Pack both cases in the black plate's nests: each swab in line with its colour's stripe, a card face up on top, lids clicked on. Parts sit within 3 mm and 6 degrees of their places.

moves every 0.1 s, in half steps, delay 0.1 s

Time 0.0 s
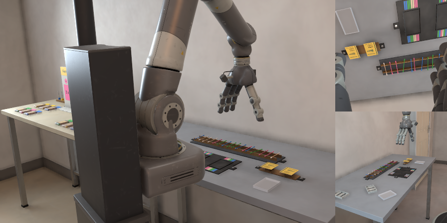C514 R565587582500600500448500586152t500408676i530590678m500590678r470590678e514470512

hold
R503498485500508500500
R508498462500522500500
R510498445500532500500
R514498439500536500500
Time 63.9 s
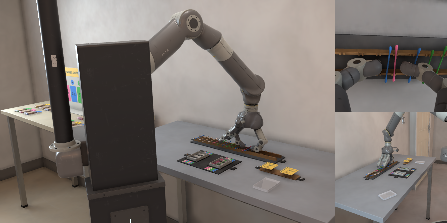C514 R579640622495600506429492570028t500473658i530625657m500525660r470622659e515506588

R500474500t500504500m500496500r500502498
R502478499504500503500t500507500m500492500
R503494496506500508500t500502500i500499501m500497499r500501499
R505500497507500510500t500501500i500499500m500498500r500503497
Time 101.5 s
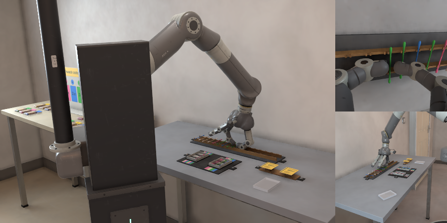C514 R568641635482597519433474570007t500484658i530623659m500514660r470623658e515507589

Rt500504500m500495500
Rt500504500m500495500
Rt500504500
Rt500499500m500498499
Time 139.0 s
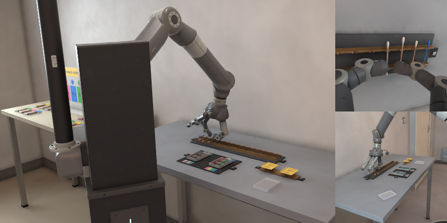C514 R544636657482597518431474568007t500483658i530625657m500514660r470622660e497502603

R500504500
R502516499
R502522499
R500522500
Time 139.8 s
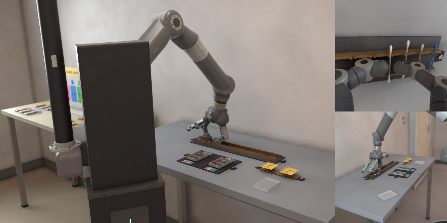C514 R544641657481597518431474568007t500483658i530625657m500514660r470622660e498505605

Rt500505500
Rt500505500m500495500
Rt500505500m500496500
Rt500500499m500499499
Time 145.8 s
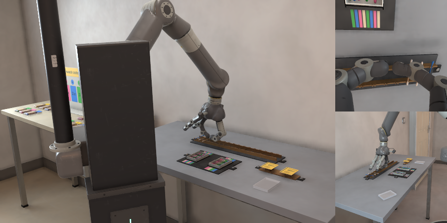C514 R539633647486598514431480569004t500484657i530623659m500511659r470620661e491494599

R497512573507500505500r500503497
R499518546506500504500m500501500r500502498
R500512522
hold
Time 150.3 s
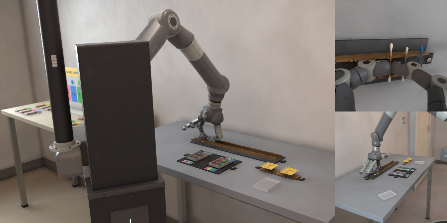C514 R539641661481597518432474568000t500487658i530623658m500508659r470621661e495504607

Ri500492506m500497499r500497502
R500498500i500492506
R500488500i500493505m500497499r500501499
R503476496t500502499i500493504
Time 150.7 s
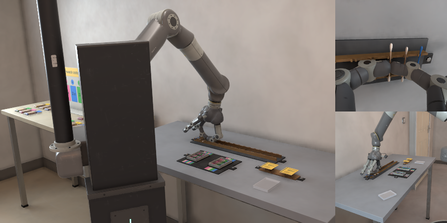C514 R539640661481597518432474568000t500488657i530614666m500506659r470610669e495504606

R511478490t500502499
R518486482i500496502m500497498r500504497
R513494486i500496502
hold
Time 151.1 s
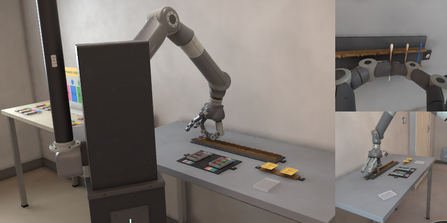C514 R541636659482597518432474568000t500489657i530606670m500506659r470609669e495502604

hold
hold
R498490492
R493480481
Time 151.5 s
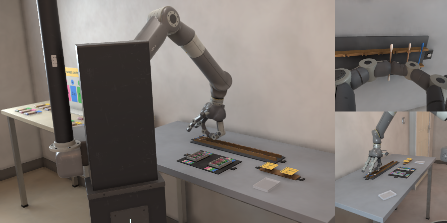C514 R541636659481597518432474568000t500489657i530604672m500506659r470609669e495502604

R481482454
R470494425501502502500e486460464
R465500410
R461500407503500501500
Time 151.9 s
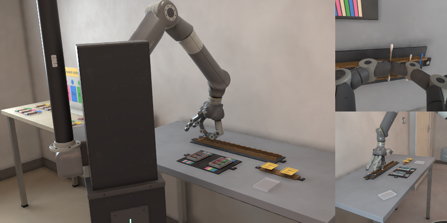C514 R537633649481596519432474569000t500489657i530604672m500506659r470609669e493495599

R461500407
R464500408501500502500
R467504414
R467508423499498503500
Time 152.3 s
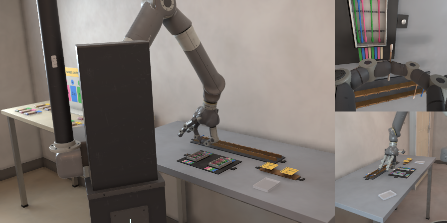C514 R529633628481596521433472568000t500489657i530604672m500506659r470609669e492486587

R476518445
R487524466499500503500t500501500r500503498
R494518485m500499500r500501499
Rt500499500m500501500r500501500
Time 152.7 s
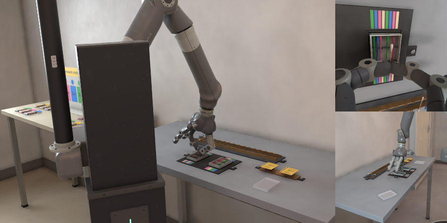C514 R524637615480596521433471568000t500489657i530604672m500506659r470609669e494484581

Rt500497500m500502500
Rt500496500m500504500r500499501
R502500499t500492501i500506497m500509500r500503498
Rt500494500i500512492m500509500r500508494
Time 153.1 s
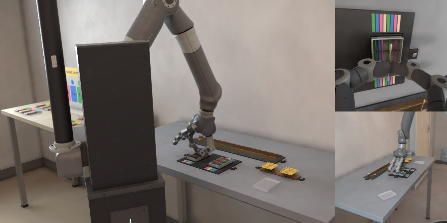C514 R524637615479596521433471568000t500487657i530604672m500508659r470610669e495484582

Ri500516489
Rt500498500i500513491m500503501r500506495
Ri500509494r500506495
Ri500505496
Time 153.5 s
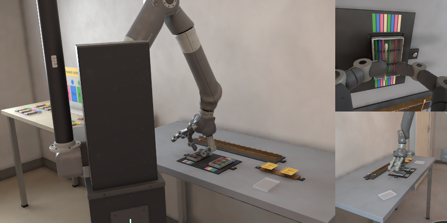C514 R524637615479596521433471568012t500481657i530619661m500517659r470617664e495484581

Rr500508493
Ri500502498r500505496
Rr500503497
hold
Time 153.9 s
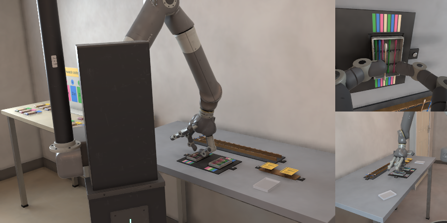C514 R524637615479596521433471568013t500481658i530624658m500517660r470623659e495484581

R498500501499500498500i500503497
R497502504495500494500i500503497r500501499
R494506505489500488500
R494506505486500485500
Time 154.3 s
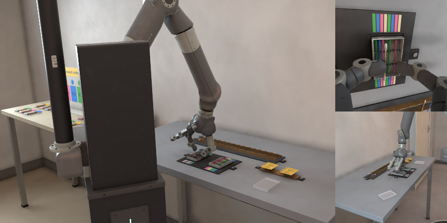C514 R524638615481596519432473568013t500481658i530622659m500517660r470624657e493484583

R495506503486500485500
R498506501486500487500i500504496
R500506500486500487500
R498504501487500489500
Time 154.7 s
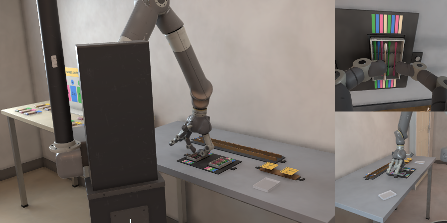C514 R523639615492599509430488570013t500481658i530622659m500517660r470624657e485484589

R496504502488500490500
hold
hold
hold
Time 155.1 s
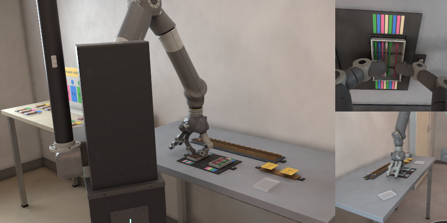C514 R523640616499600501430498571013t500481658i530622659m500517660r470624657e479485595

hold
R503480510
R507462526503500501500t500503500i500503498m500497500e478486493
R512466554507500505500t500502500i500502498m500497499r500499501e491498505
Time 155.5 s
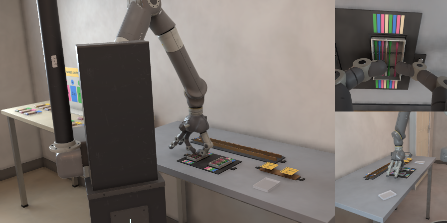C514 R523638616499600501430498571013t500481658i530622659m500517660r470624657e478484595

R519482580509500509500t500503500i500502498m500498500r500501500e511516517
R523494596507500510500t500501500i500500499m500498499r500499501
R525498602510498511500i500501499m500499500r500500499
R524498603512498510500i500499501m500497499r500499501
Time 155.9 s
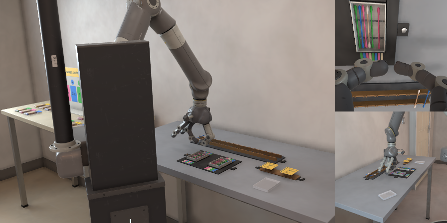C514 R527634633493600506430491571008t500483658i530624658m500514660r470625657e478487598

R524500600512500510500i500501499m500500501r500504497
R524500600512500510500
R523502594512500510500r500502498
R519510571508500507500m500501500
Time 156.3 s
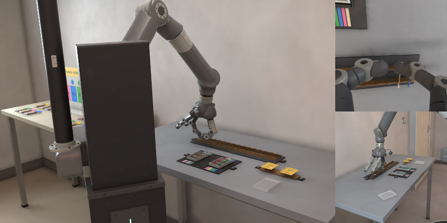C514 R532633655486598514431480569007t500483658i530624657m500513660r470624658e485496605

R512518545506500504500r500501499
R507512521
R503504505r500503497
hold
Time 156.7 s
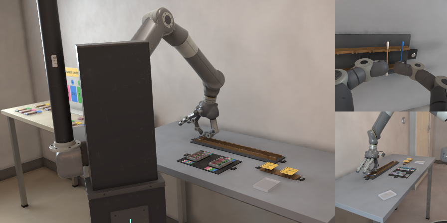C514 R535636667482597518431475568007t500483658i530625657m500514660r470623659e490503609

hold
R500510500
R499520498
R499524498
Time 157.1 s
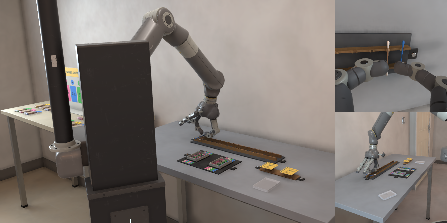C514 R535637667482597518431475568007t500483658i530625657m500514660r470622659e490503609

R500518500e502512508
R500510500e499508507
Re499502503
hold
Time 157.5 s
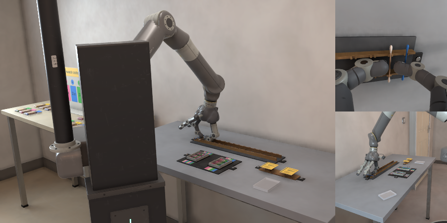C514 R535641667482597518431474568007t500483658i530625657m500514660r470622659e491505610

Rt500504500m500496500r500502498
R500500500t500505500m500495500
Rm500495500
Rt500504500m500495500r500503497
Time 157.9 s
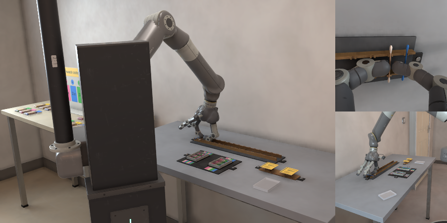C514 R535641667482597518431474568001t500487658i530625657m500511660r470621660e491505610

Rt500504500
Rt500500499i500499501m500498498r500503497
Rt500501499i500497503m500496497r500500499
Ri500494505r500497502
Rt500502499i500492506r500496503
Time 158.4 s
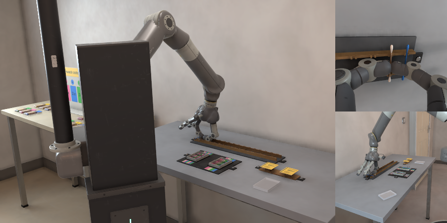C514 R535641667482597518431474568000t500488657i530624657m500508659r470620662e491505610

R500498500i500492506r500498502
R500484500i500493505
R498468496t500502499i500494504r500501499
R493466477501502502500i500494504
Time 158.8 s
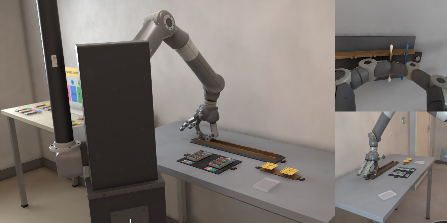C514 R535639667482597518431474568000t500489657i530615664m500506659r470613667e491505610

R486472455i500495504r500499501
R480484434i500496503m500497499r500497502
R473492417i500495504
R471498409501500502500i500495503r500499501
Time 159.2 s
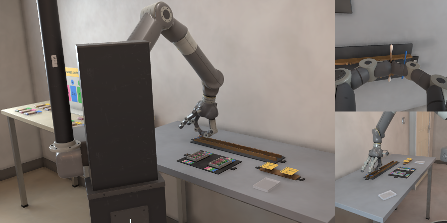C514 R532633658482596519432474569000t500489657i530609669m500506659r470613667e489496603

R472500406t500502499r500499501e498462456
R470500407501500502500r500499500e496466457
R469500410r500501499e499470455
R470504412499500503500e503476458
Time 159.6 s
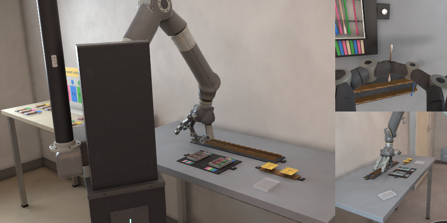C514 R525633637481596520432472568000t500489657i530604672m500506659r470610669e488487593

R473508422500500504500e506482468
R481518447
R491524469m500498499r500504497
R497518486t500501500m500499500r500501499
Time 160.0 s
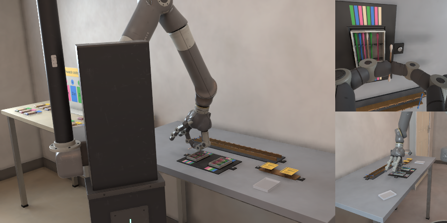C514 R520635621480596521433471568000t500489657i530604672m500506659r470608670e490483585

Rt500499500m500501500r500501500
Rt500497500m500502500r500501499
Rt500496500m500504500
Rt500492501i500506497m500509500r500506496
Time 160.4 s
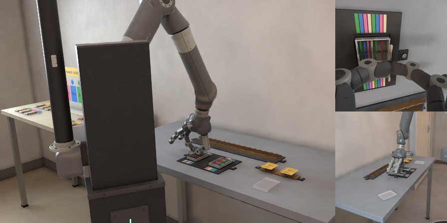C514 R519637619479596521433471568000t500489657i530604672m500507660r470607671e491484585

Ri500513491m500509500r500511492
Ri500515489r500512491
Ri500513490r500510492
Rt500499500i500509493r500509492
